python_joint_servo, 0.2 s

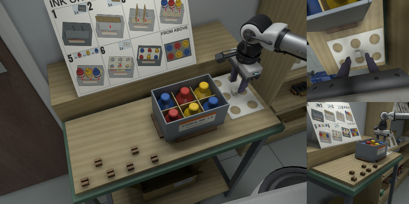R joints 73 101 -92 107 -80 85 -64, 696 -161 73, 0 0 -100, 99 13 0, 43. Torso joints 590. Camera 199 205 716, 60 -9 -79, -20 -98 -5
arm.servo_j([1.279, 1.769, -1.599, 1.865, -1.390, 1.484, -1.124])
arm.gripper.move(0.043)
torso.move(0.590)

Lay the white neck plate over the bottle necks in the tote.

arm.servo_j([1.277, 1.758, -1.614, 1.868, -1.404, 1.472, -1.122])
arm.gripper.move(0.035)
